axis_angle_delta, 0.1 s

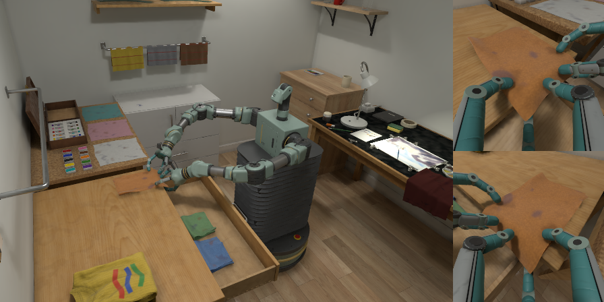R 747 -115 804, 64 55 -54, 37 -83 -42, 54, tips 0 -35 147, 30 17 147, -30 17 147. L 747 -5 803, 64 -55 -53, -36 -83 42, 57, tips 0 36 147, 32 -19 146, -32 -19 146. Base. Camera 1137 1367 1822, -42 -76 -50, -89 46 4

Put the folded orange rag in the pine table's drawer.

right position: -0.1 -0.1 0.1; gripper: 4.4; thumb: 0.0 0.5 0.0; index: -0.5 -0.3 0.0; middle: 0.5 -0.3 0.0
left position: -0.1 0.1 0.2; rotation: -0.16 0.22 0.96 0.1; gripper: 4.9; thumb: 0.0 -0.5 0.0; index: -0.4 0.2 0.0; middle: 0.4 0.2 0.0
base: 0.0 0.0 0.0
